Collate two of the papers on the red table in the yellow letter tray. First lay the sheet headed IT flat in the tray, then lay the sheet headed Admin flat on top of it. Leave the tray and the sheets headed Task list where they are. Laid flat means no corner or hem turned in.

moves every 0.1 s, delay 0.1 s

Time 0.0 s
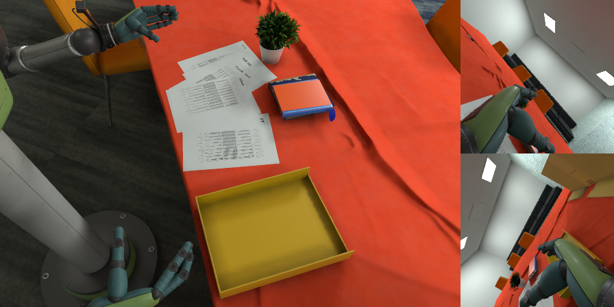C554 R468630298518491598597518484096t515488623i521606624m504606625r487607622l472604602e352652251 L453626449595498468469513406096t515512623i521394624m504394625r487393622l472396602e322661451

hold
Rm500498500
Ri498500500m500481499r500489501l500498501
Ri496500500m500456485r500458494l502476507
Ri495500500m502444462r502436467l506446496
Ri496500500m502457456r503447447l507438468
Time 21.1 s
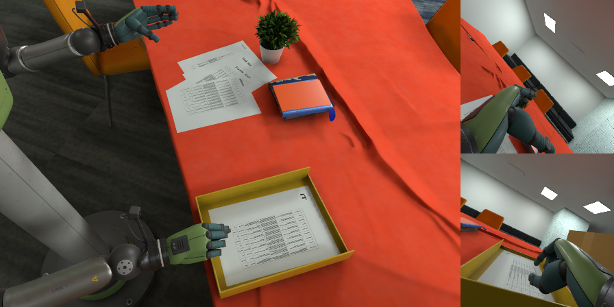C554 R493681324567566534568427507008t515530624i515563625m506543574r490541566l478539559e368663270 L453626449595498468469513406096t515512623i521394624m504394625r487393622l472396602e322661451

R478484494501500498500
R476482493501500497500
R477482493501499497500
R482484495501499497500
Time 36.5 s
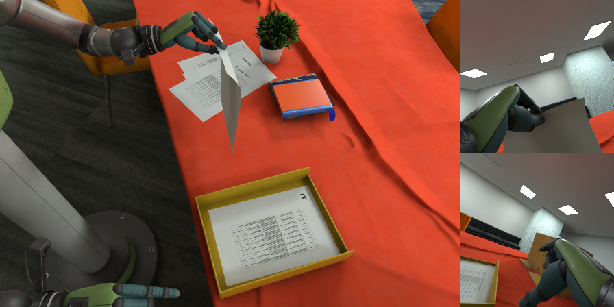C554 R468645281576562518564424491072t515488623i515605624m506544575r490541566l478539559e336640242 L494614404588545485452584473000t515461626i517449626m506455563r490457556l478458551e389651466

L528500454500498500500e534502454
L528500454
L527500455500499500500
L527500455e527490460
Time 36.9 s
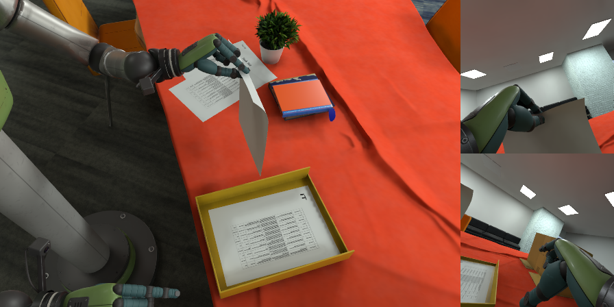C554 R468645280576562518564424491072t515488623i515605624m506544575r490541566l478539559e336640242 L507614384588545487453584472000t515461626i517449626m506455563r490457556l478458551e404653445

L528500454500499500500e531481466
L529500456500498499500e528480464
L528500455e522482458
L527500455500499500500e519481456
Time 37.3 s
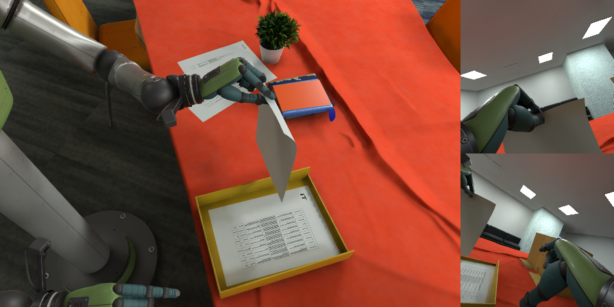C554 R468645280576562518564424491072t515488623i515605624m506544575r490541566l478539559e336640242 L519614364589545489454584471000t515461626i517449626m506455563r490457556l478458551e417647428

L527500455e523472461
L525500460500499500500e525465471
L522500466500499500500e522463475
L519500472500499500500e517467477
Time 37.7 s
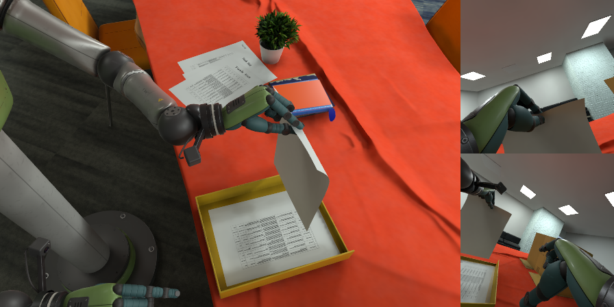C554 R468645280576562518564424491072t515488623i515605624m506544575r490541566l478539559e336640242 L531614345589545491454584471000t515461626i517449626m506455563r490457556l478458551e426635412

L514500478e511473480
L508500487e506484487
L503500496e502494495
hold
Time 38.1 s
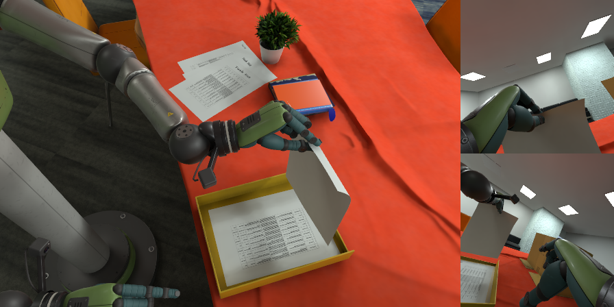C554 R468645280576562518564424491072t515488623i515605624m506544575r490541566l478539559e336640242 L536614337589545491454584470000t515461626i517449626m506455563r490457556l478458551e432624403

L500500500500500500500
hold
L500500500
hold
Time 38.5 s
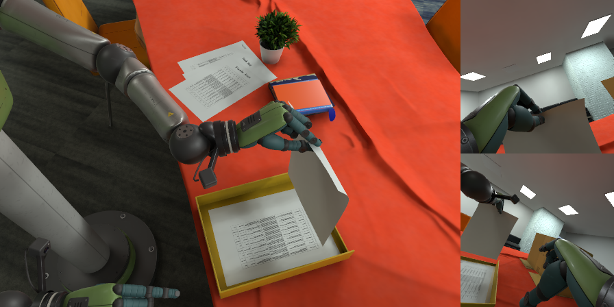C554 R468645280576562519564424491072t515488623i515605624m506544575r490541566l478539559e336639242 L536614337589545491454584470000t515461626i517449626m506455563r490457556l478458551e432624403

hold
hold
hold
hold
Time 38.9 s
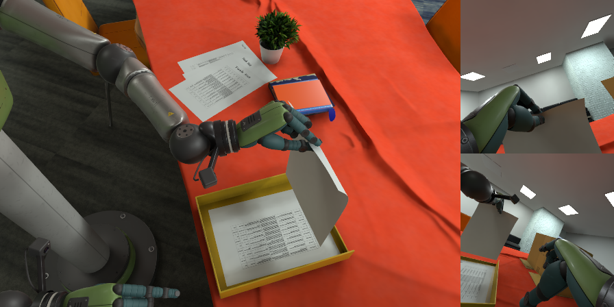C554 R468645280576562519564424491072t515488623i515605624m506544575r490541566l478539559e336639242 L536614337589545491454584470000t515461626i517449626m506455563r490457556l478458551e432624403

hold
hold
hold
hold
hold
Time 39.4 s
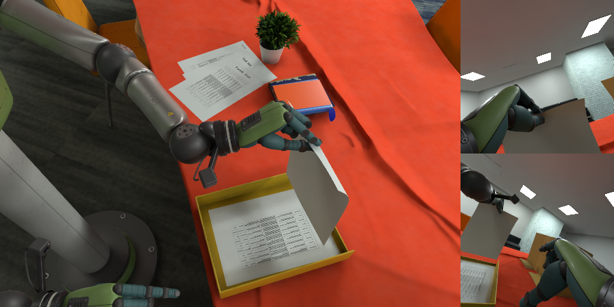C554 R468645280576562519564424491072t515488623i515605624m506544575r490541566l478539559e336639242 L536614337589545491454584470000t515461626i517449626m506455563r490457556l478458551e432624403

hold
hold
hold
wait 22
L500510501500502500500e502500507
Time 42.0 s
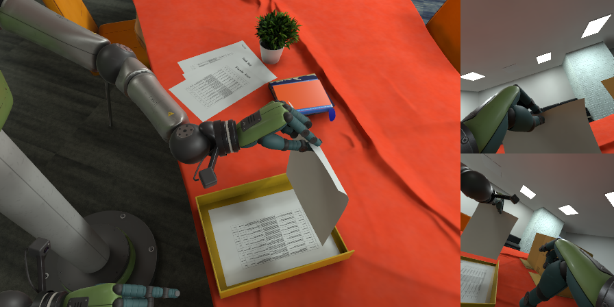C554 R468645280576562519564424491072t515488623i515605624m506544575r490541566l478539559e336639242 L536614337589545491454584470000t515461626i517449626m506455563r490457556l478458551e432624403

L500522501501504500500e503500513
L501532502501503500500e502499510
L499538500e502498504
L488536496e502498504
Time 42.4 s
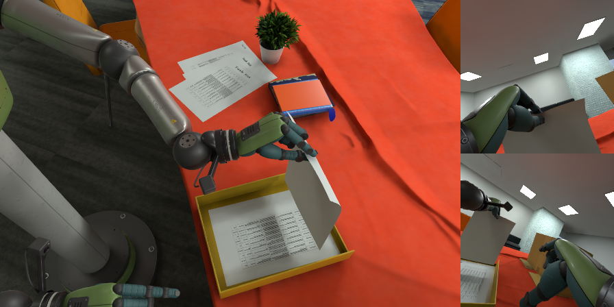C554 R468645280576562519564424491072t515488623i515605624m506544575r490541566l478539559e336639242 L536625337588545488453584473000t515461626i517449626m506455563r490457556l478458551e432624407

L476532493500500502500e502498507
L465526490500500503500e500502508
L460521487499500503500e496510506
L459521487499500503500e492516503
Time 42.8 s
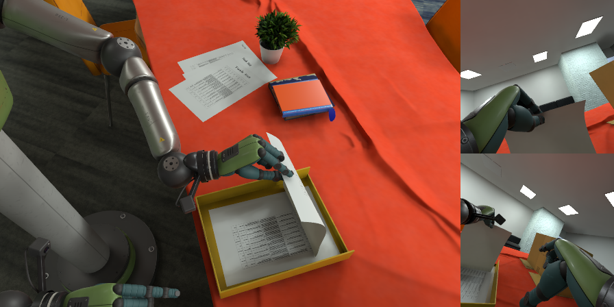C554 R468645280576562519564424491072t515488623i515605624m506544575r490541566l478539559e336639242 L524638334587547488451583473000t515461626i517449626m506455563r490457556l478458551e433623409

L459524487500500503500e490518500
L462525488500500503500
L463528488500500503500
L465531489500500503500
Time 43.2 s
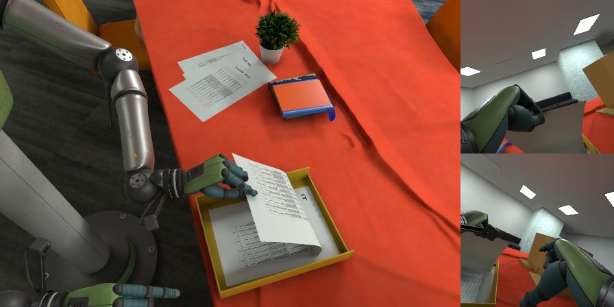C554 R468645280576562519564424491072t515488623i515605624m506544575r490541566l478539559e336639242 L507648328585551487448581472000t515461626i517449626m506455563r490457556l478458551e429631409

L468532489499500503500
L470536489499500503500
L473538491500500503500
L476541492500500503500
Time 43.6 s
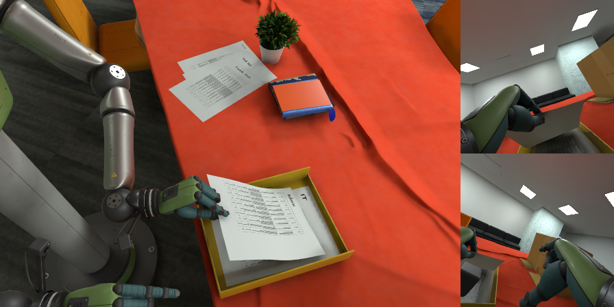C554 R468645280576562519564424491072t515488623i515605624m506544575r490541566l478539559e336639242 L493663324583554487444578471000t515461626i517449626m506455563r490457556l478458551e422640406

L480541493499500502500
L490539497499500503500
L501535500
L514523504500500503500e499499493
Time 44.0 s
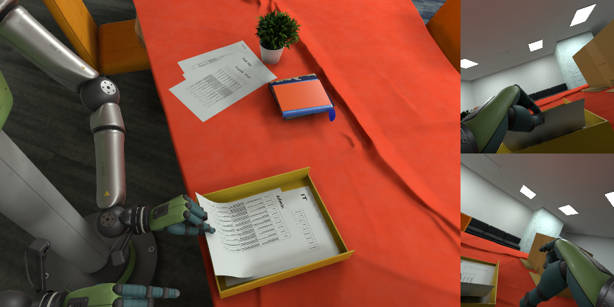C554 R468645280576562518564424491072t515488623i515605624m506544575r490541566l478539559e336639242 L486679322581557486442576471000t515461626i517449626m506455563r490457556l478458551e414647401

L523511507499500503500e506493497
L527504508499500502500
L524502507
L515500504500500501500
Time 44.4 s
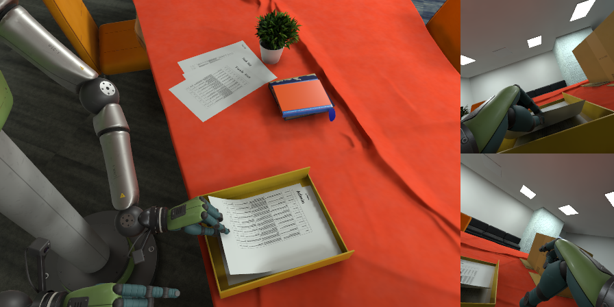C554 R468645280576562518564424491072t515488623i515605624m506544575r490541566l478539559e336639242 L495686324579560486439573470000t515461626i517449626m506455563r490457556l478458551e414646399

L505500502
hold
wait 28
Li501510496
Lt500491497i500506498m500501502r500501502l501501501
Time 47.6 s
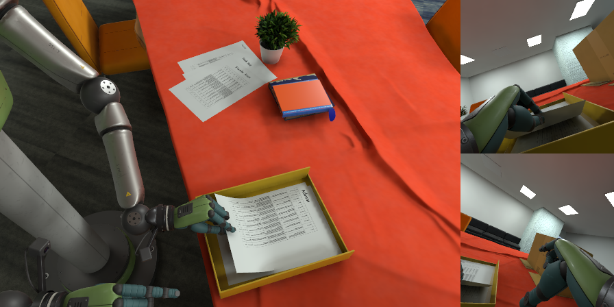C554 R468645280576562519564424491072t515488623i515605624m506544575r490541566l478539559e336639242 L498686325578560486438573470000t515461626i517449626m506455563r490457556l478458551e415645399

Lt500500499i499496500m500501506r501503503l501502505
Lt500507499i498488501m500501510r500502508
Lt500508499i498484501m500501509r500501505l501502507
Lt500508499i498486500m500500506l500501504
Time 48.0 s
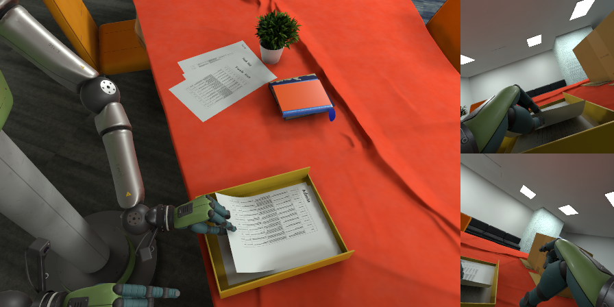C554 R468645280576562519564424491072t515488623i515605624m506544575r490541566l478539559e336639242 L498686325578560486438573470000t515464625i516444626m506456570r490460561l479460555e415645399

Lt500504500i499495499r500500502
Li500501499r500500502l500500501
Lr500500502
Lr500500502
hold
L496498499
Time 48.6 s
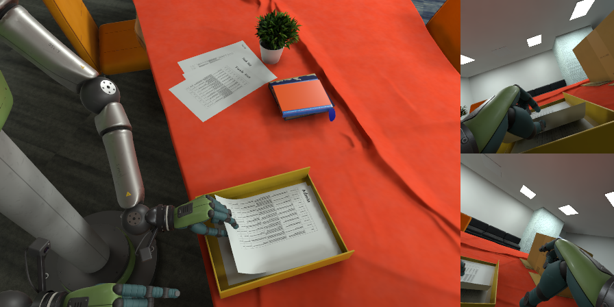C554 R468645280576562519564424491072t515488623i515605624m506544575r490541566l478539559e336639242 L498686325578560486438573470008t515470625i515437625m506456574r490460565l478461559e415645399

L491496498
L489494497
L488493496
L485491495
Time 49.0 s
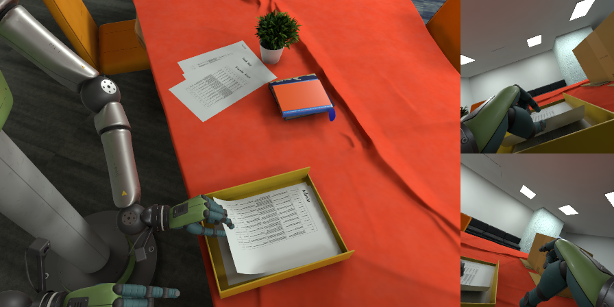C554 R468645280576562519564424491072t515488623i515605624m506544575r490541566l478539559e336639242 L495684324578560486438573470008t515470625i515437625m506456574r490460566l479461559e415646400

L482489495500500499500
L478486494
L476483493501500498500e500501503
L476482493501500497500
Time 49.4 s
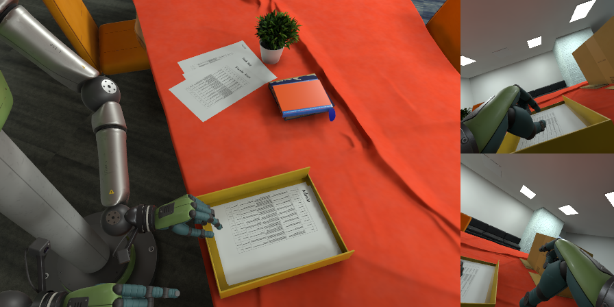C554 R468645280576562519564424491072t515488623i515605624m506544575r490541566l478539559e336639242 L487680322579560486439573470008t515470625i515437625m506456574r490460566l479461559e414647402

L479483493501500497500
L487490496e495504500
L496497498500500499500
L500500500
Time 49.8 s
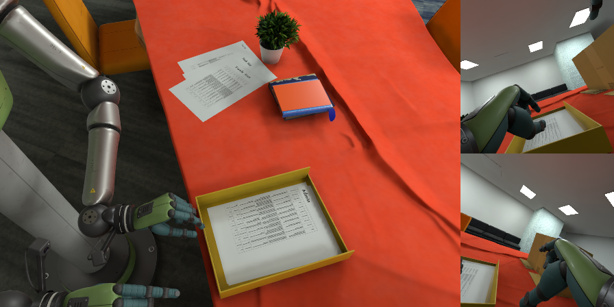C554 R468645280576562519564424491072t515488623i515605624m506544575r490541566l478539559e336639242 L478673320581557487442576471008t515470625i515437625m506456574r490460566l479461559e413648402

hold
hold
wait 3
L500495509t500505500i500495500
L500489520t500511500i500489500
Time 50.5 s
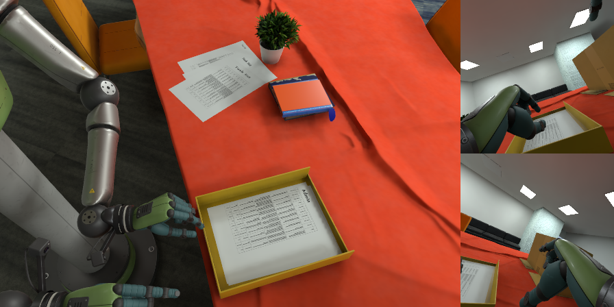C554 R468645280576562519564424491072t515488623i515605624m506544575r490541566l478539559e336639242 L478672320581557487442576471008t515470625i515437625m506456574r490460566l479461559e413648402

L500485529t500515500i500484500
L500483532t500518500i500482500
L500482534t500518500i500482500e508495537
L500482534500500500500t500519500i500482500e508493536
